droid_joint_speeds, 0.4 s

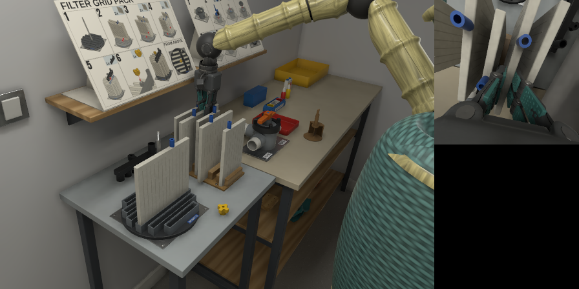R joints 133 9 39 85 -37 -64 115, 813 -2 223, 0 0 -100, 96 29 1, 13. Torso joints 620. Camera -89 699 734, 66 -56 -49, -62 -78 6

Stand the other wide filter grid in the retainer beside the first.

[0.10, 0.02, 0.07, -0.09, 0.05, -0.20, -0.04, 1.00, 0.002]
